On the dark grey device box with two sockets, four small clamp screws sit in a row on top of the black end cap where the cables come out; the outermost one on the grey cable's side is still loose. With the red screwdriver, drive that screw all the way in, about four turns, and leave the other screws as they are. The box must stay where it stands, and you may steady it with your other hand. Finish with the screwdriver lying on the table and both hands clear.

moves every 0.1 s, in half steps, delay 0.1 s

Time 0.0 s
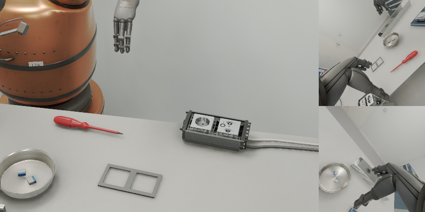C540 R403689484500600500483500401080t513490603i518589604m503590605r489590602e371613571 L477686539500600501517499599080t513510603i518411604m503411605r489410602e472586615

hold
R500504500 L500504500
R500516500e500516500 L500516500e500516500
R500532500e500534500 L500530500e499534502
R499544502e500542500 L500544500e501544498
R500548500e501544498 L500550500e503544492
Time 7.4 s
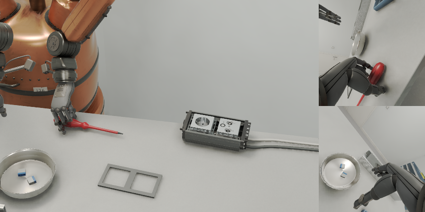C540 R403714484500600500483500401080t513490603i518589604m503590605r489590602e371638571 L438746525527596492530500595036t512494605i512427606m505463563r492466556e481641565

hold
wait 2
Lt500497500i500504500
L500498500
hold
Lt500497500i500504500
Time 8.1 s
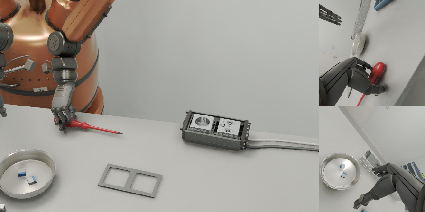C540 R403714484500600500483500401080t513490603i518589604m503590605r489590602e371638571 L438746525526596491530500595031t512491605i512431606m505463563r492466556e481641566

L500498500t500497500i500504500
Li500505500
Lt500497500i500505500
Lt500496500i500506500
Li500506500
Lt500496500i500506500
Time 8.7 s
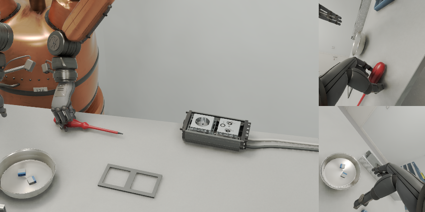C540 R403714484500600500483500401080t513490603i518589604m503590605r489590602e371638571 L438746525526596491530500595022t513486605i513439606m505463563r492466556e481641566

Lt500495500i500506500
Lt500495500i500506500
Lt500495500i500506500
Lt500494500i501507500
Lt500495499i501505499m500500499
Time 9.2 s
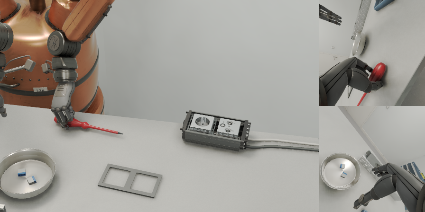C540 R403714484500600500483500401080t513490603i518589604m503590605r489590602e371638571 L438746525526596491530500595014t513482605i513446606m505463563r492466556e481641566

Lt501487497i502513496m500500498r500500498
Lt502480494i503519492m500500497
Lt502477493i503521491r500500497
Lt502476492i504523490m500500497
Li504522491r500500498
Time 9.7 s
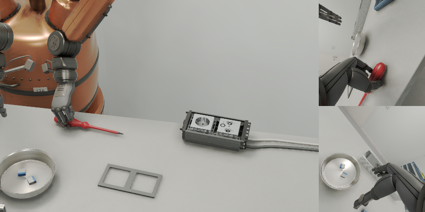C540 R403714484500600500483500401080t513490603i518589604m503590605r489590602e371638571 L438746525526596491530500595012t513480605i513447605m505463560r492466553e481641566

Lm500500497r500500498
Lr500500498
L499494502
L499474502i502523491m500500497r500500498
L500450500
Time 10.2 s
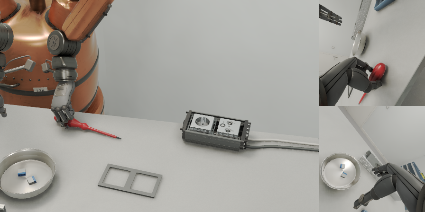C540 R403714484500600500483500401080t513490603i518589604m503590605r489590602e371638571 L438744525526596491530500595012t512479604i515447606m505463557r492466551e480638567

L503428499
L509416497t503478493m500500498r500499498
L521414494
L532416492
L538418489
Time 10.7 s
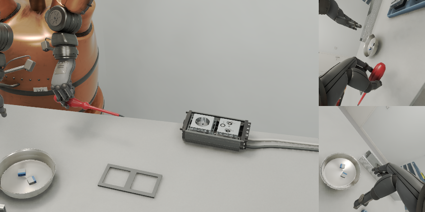C540 R403714484500600500483500401080t513490603i518589604m503590605r489590602e371638571 L443722524527596491530500595012t512479604i514447606m505463553r492465548e474619588

L540424490t504477493m500499499r500499499
L532440492
L521458494
L512478496500500500500
hold
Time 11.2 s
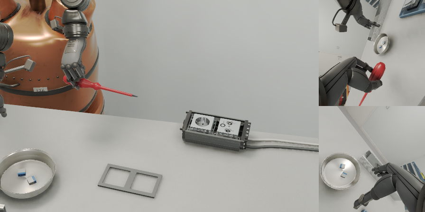C540 R403714484500600500483500401080t513490603i518589604m503590605r489590602e371638571 L450708521526596491530500595012t514480605i514447606m505462552r492464547e470612602

L500500500
hold
hold
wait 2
L502498497499498502500
L507498493501494503500
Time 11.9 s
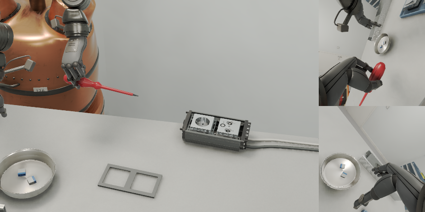C540 R403714484500600500483500401080t513490603i518589604m503590605r489590602e371638571 L450708521526596491530500595012t514480605i514447606m505462552r492464547e470613601

L512498486502488504500
L514496478503484507500
L522494471502478511500
L530490462500470514500e518514481
L539488452501462520500
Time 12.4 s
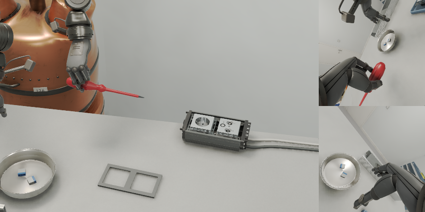C540 R403714484500600500483500401080t513490603i518589604m503590605r489590602e371638571 L454708515520598497514500599012t514480605i514447606m505462552r492464547e473615597

L553486442499452526500
L564484432495442533500e528526468
L580480426490430541500e539532471
L591478428483424544500e542534477
L588478440479430539500e536530486
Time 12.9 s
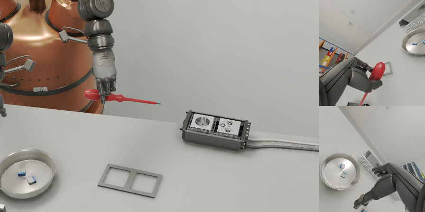C540 R403714484500600500483500401080t513490603i518589604m503590605r489590602e371638571 L471704497490599495460500591012t514480605i514447606m505462552r492464547e482622590

L578480455476438532500e530526494
L571482465475444527500e527522499
L568484473473450523500e526520501
L565486478473452518500e525518502
L564486483473454516500e523518501
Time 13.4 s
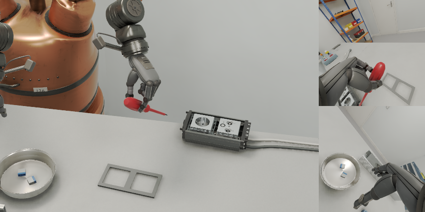C540 R403714484500600500483500401080t513490603i518589604m503590605r489590602e371638571 L491699485475589462417500556012t514480605i514447606m505462552r492464547e490629589

L565486485472454513500e523520501
L570484489472452510500e524522499
L575484492470450509500e526526498
L580484498467448507500e525530495
L590484505465444503500e526534493
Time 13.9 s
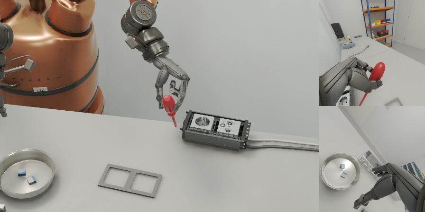C540 R403714484500600500483500401080t513490603i518589604m503590605r489590602e371638571 L511694481491572431401500514012t514480605i514447606m505462552r492464547e496636588

L602484513465442498500e528540490
L608484521464440496500e528544487
L610486533467440492500e525544488
L603486540472446488500e522542488
L594490546477450487500e518538491
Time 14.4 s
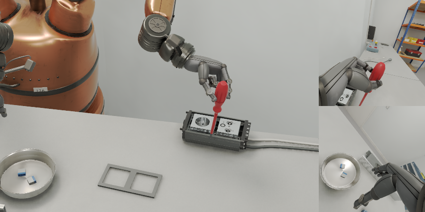C540 R403714484500600500483500401080t513490603i518589604m503590605r489590602e371638571 L541689486536546419409500460012t514480605i514447606m505462552r492464547e504647586

L583494548482456488500e516534491
L570496546487464491500e513528494
L554496541491470492500e509522497
L536496529494480494500e507516497
L517498514495490497500
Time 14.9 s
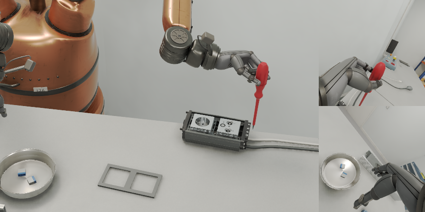C540 R403714484500600500483500401080t513490603i518589604m503590605r489590602e371638571 L562687498566531432428500430012t514480605i514447606m505462552r492464547e507654584

L506500506498496499500
hold
hold
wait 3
L497496501
hold
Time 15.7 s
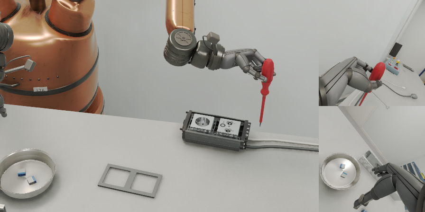C540 R403714484500600500483500401080t513490603i518589604m503590605r489590602e371638571 L564687499568529433430500428012t514480605i514447606m505462552r492464547e507654584

hold
Lt504478493i503524490r500499500
hold
L497502501
L492506502
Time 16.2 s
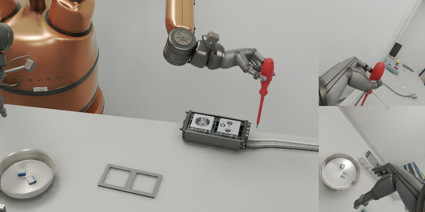C540 R403714484500600500483500401080t513490603i518589604m503590605r489590602e371638571 L563687499568529433430500428012t516480605i513447606m505462552r492464547e507654584

L488510504t500477493i504523490
L485510504
L485510504
L486510503
L486512503
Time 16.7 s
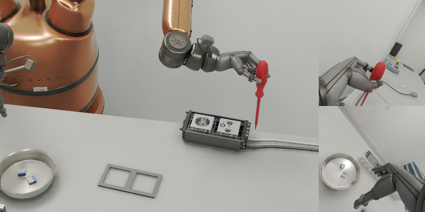C540 R403714484500600500483500401080t513490603i518589604m503590605r489590602e371638571 L560690500568529433430500429012t515480605i516447606m505462552r492463547e507654584

L485512504
L485510504
L486510503
L489510502
L493504503
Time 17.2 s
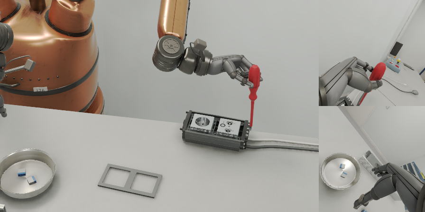C540 R403714484500600500483500401080t513490603i518589604m503590605r489590602e371638571 L556694501568529433430500429012t514480605i516447606m505462552r492463547e507655584

hold
hold
hold
L492500497
L484500494
Lt504477493i501524489
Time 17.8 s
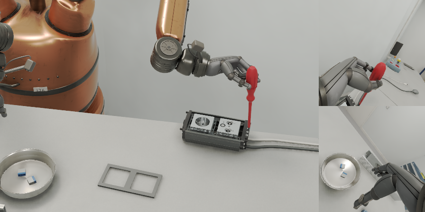C540 R403714484500600500483500401080t513490603i518589604m503590605r489590602e371638571 L554694501568529433430500429012t514480605i516447606m505462552r492463547e507655583

L496500499
hold
L500498500t502477493i503523490
hold
L502498504
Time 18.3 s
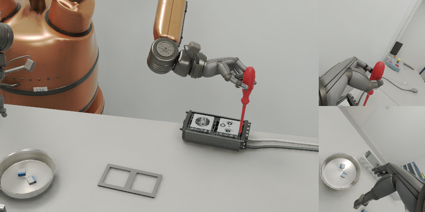C540 R403714484500600500483500401080t513490603i518589604m503590605r489590602e371638571 L553694500568529433430500429013t517480605i513448606m505462552r492463547e507655583

L504498505
L506498506t499477493
L507500507
L509500508
L509498508
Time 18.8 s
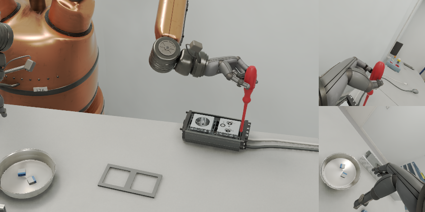C540 R403714484500600500483500401080t513490603i518589604m503590605r489590602e371638571 L555694501568529433430500429013t516480605i513448606m505462552r492463547e507654584

L507498507
L507500507
L507500507
L506498506
L502498504
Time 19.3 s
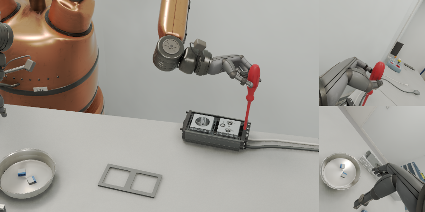C540 R403714484500600500483500401080t513490603i518589604m503590605r489590602e371638571 L557694503568529433430500429013t516480605i513448606m505462552r492463547e508654586

Lt499477493
hold
hold
L502498501
L505498503
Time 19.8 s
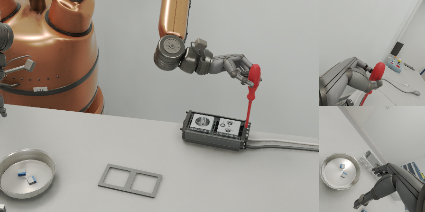C540 R403714484500600500483500401080t513490603i518589604m503590605r489590602e371638571 L557694504568529433430500429013t514480605i513448606m505462552r492463547e508654586

L507500504
hold
L502500501
L500502500
L500502500
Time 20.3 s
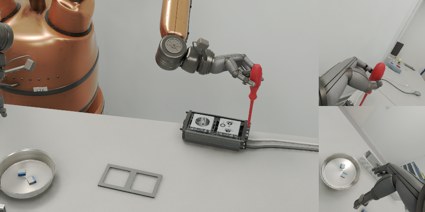C540 R403714484500600500483500401080t513490603i518589604m503590605r489590602e371638571 L559694504568529433430500429013t514480605i513448606m505462552r492463547e508654586

L500502500
hold
L502500501
L502502501
hold
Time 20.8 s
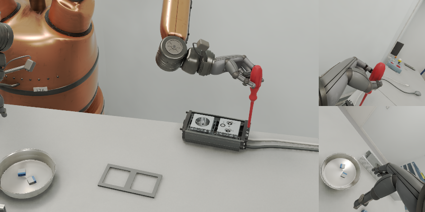C540 R403714484500600500483500401080t513490603i518589604m503590605r489590602e371638571 L559695504568529433430500429013t513480605i513448606m505462552r492463547e508654586

L501502498
hold
L500500500
L502500501
L502502501
